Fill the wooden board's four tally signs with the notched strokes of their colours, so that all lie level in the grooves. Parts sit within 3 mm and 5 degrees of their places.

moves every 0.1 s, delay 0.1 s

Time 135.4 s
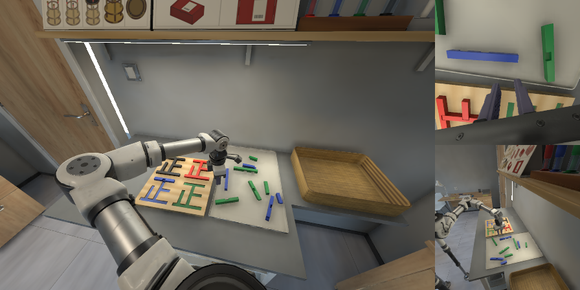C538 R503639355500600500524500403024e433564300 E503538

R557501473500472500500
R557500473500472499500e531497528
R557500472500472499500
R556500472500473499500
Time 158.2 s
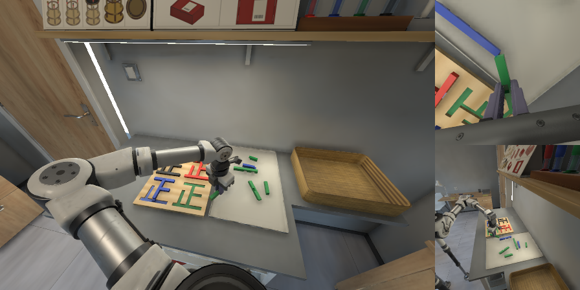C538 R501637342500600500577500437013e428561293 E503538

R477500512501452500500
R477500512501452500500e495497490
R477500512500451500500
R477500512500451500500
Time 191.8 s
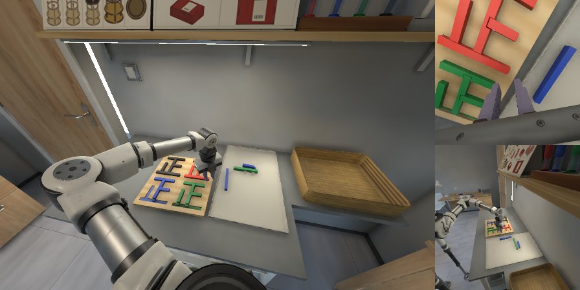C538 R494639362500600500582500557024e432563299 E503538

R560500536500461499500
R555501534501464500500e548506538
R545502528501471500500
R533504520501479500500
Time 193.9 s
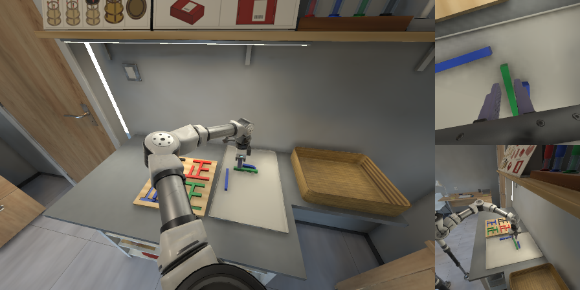C538 R528642385500600500518500598024e463566325 E503538

R500516500500501500500
R500514500
R500509500
hold
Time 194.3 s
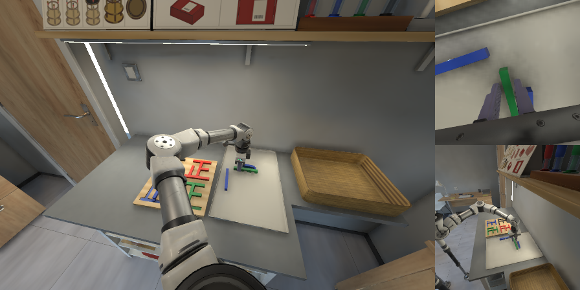C538 R529648385500600500519500598024e463569326 E503538

hold
R500499500500500500476
R500500500
hold
R500501500
hold
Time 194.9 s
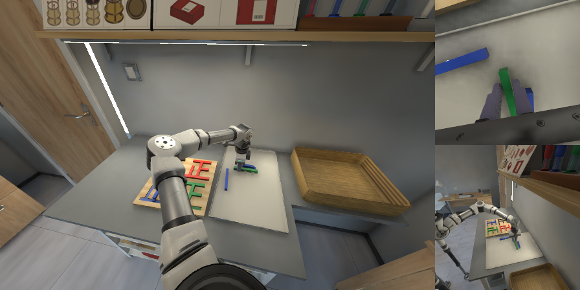C538 R529648385500600500519500598014e463569326 E503538

hold
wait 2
R500495500
R500490500
R498483499500502500500
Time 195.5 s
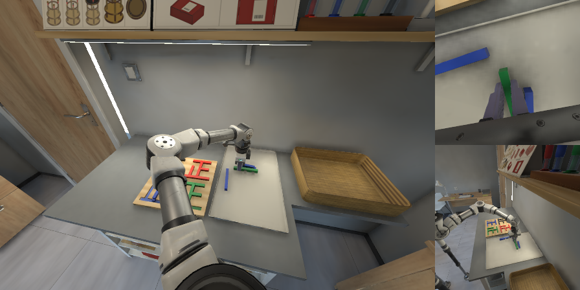C538 R529648385500600500519500598013e463569326 E503538

R496479496500506500500
R491479490500515500500
R486483485500524500500
R479490479500534501500
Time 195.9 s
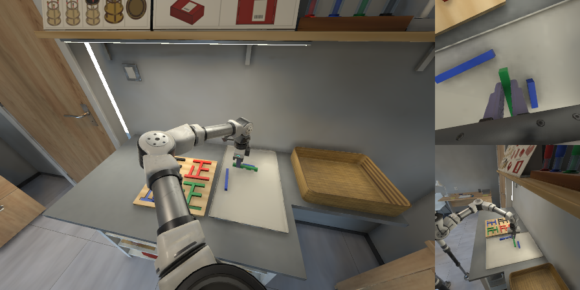C538 R526639382500600500534500594013e460565324 E503538

R475496474500542501500
R472499471500546500500
R472500471499547500500
R472501471499547501500
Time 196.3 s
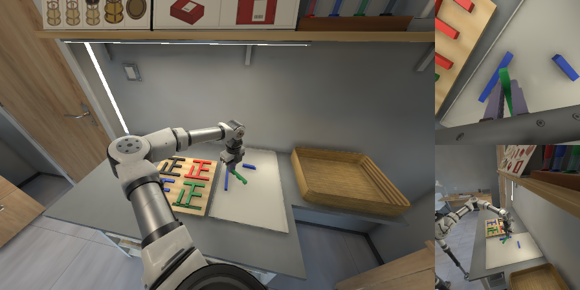C538 R515637370500600501582499557013e448563315 E503538

R472501471500548501500
R472500470500548500500
R471500470499548500500
R471500471499548500500
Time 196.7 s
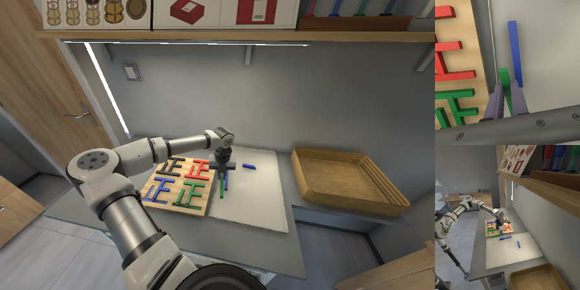C538 R503637357500600501599500489013e436563303 E503538

R472501471500548501500e475508467
R472501471500547501500
R472500471499547501500
R472500470499548500500
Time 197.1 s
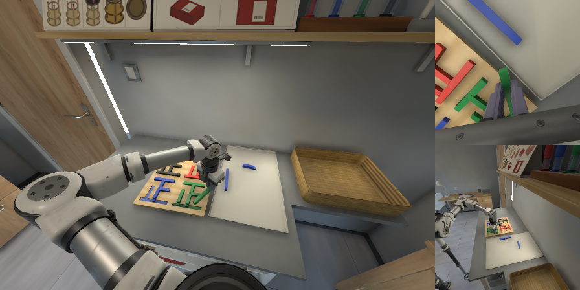C538 R492637345500600501569501427013e425566289 E503538

R472501471499547500500
R474502473499544501500
R477503477500539501500
R483505483500528500500
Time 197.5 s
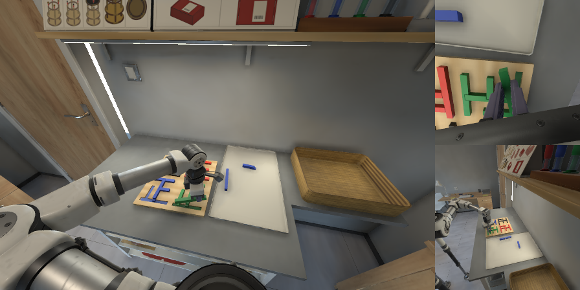C538 R480638332500600500508500400013e417568272 E503538

R489506489499518500500
R495506495499510500500
R498506498
R500505499
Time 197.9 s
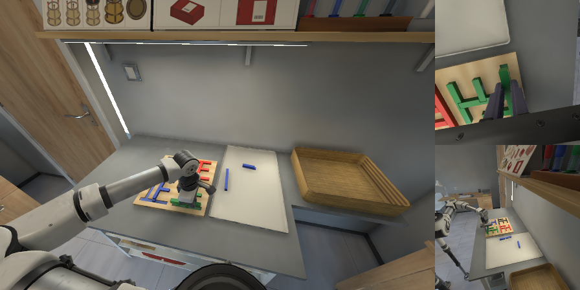C538 R476640328500600500484500401013e415570263 E503538

R500503500
hold
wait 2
R500501500
R500502500500500501500
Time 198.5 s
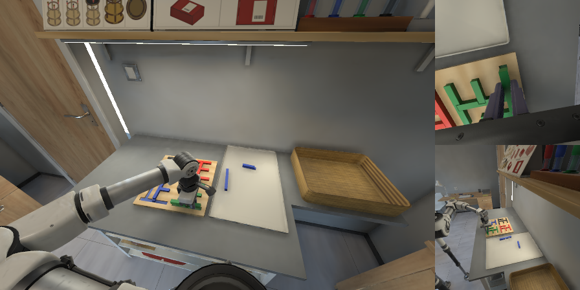C538 R476641328500600500484500401013e415571263 E503538

R500504501
R500505501
R500505500
R500505500
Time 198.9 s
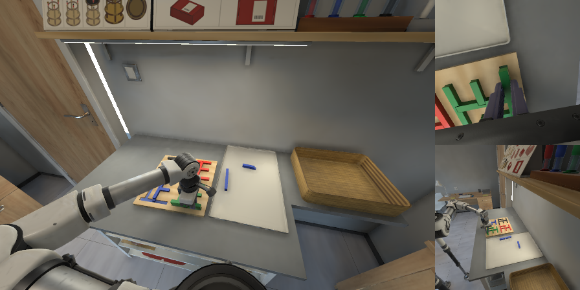C538 R476643328500600500484500401013e415571264 E503538

R500505501
R500504501
R501503500
R501504500
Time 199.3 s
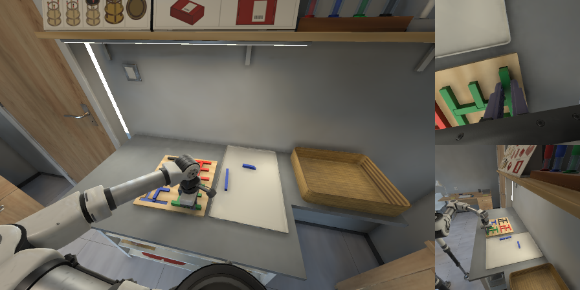C538 R476645328499600500484500401013e415572265 E503538

R500500500
hold
hold
hold
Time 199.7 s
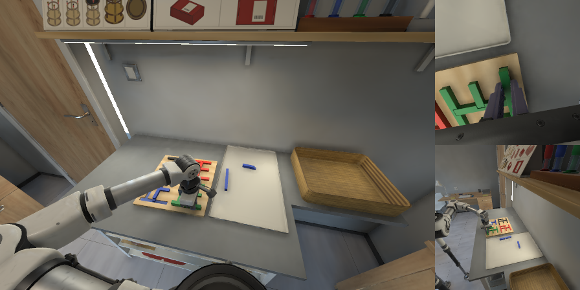C538 R476645328499600500484500401013e415572265 E503538

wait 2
R500499500
R500498500
R500499500500501501500
R500501500
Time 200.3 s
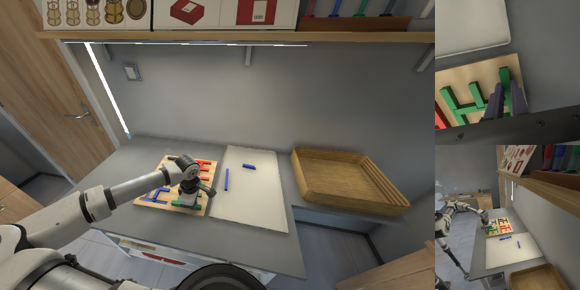C538 R476644328500600500484500401013e415572265 E503538

R500503500
R500504500
R500504500
R500504500
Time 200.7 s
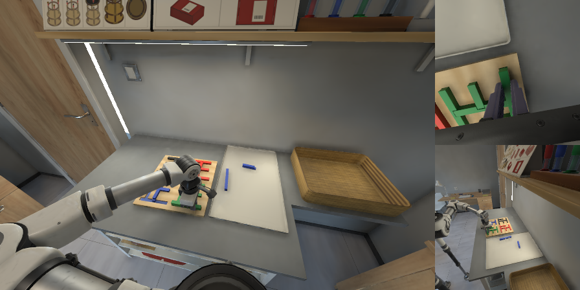C538 R476645328499600500483499401013e415572265 E503538

R500504500
hold
hold
hold
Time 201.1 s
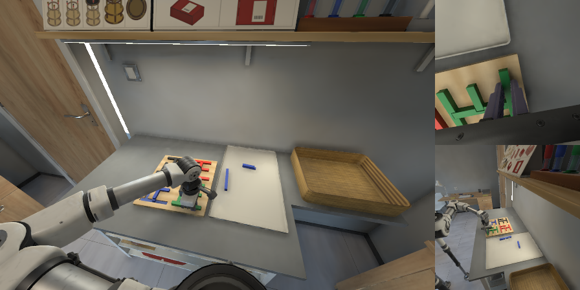C538 R476646328498600500483499401013e415572266 E503538

R500501501500499499500
R500501500500499497500
R500501500500499497500
hold
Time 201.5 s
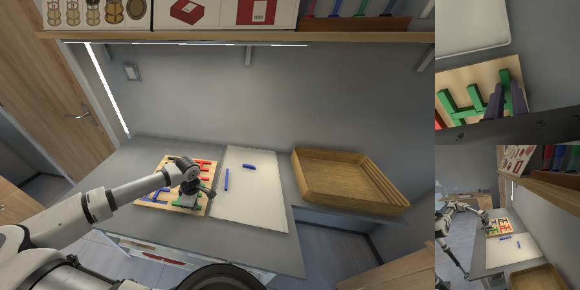C538 R477646329500600500484500401013e415573264 E503538

hold
hold
R500501500500500500511
hold
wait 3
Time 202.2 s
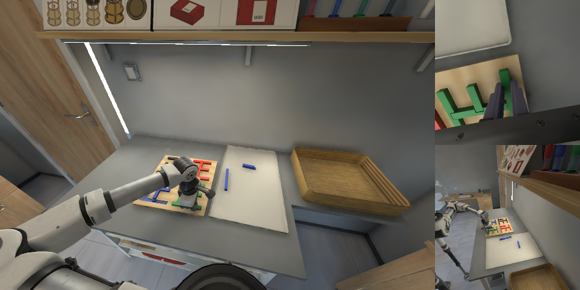C538 R477647328502600500485500401013e414574264 E503538

R500500500
R500498500
R500495500
R501491501500499500500
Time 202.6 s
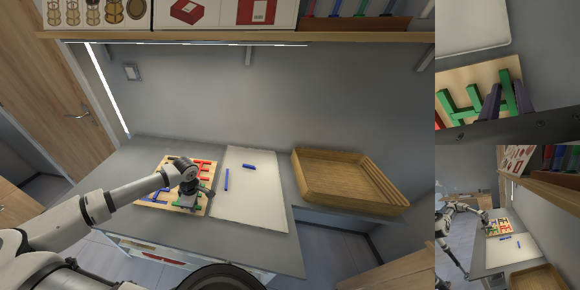C538 R477647328502600500485500401024e415574264 E503538

R503487502500497500500
R508486507500490500500
R515487514500480500500
R524491522500470500500
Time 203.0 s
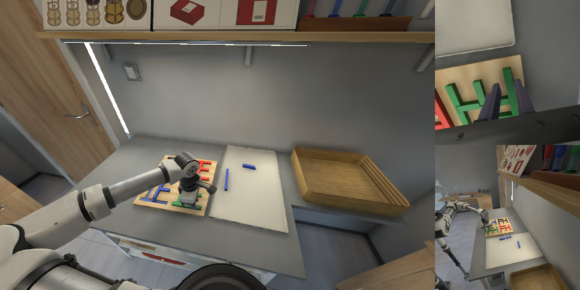C538 R478642330502600500492500400024e415571266 E503538

R531496528500461500500
R535499532500454500500
R537500533500451500500
R538499534500451500500e527498547
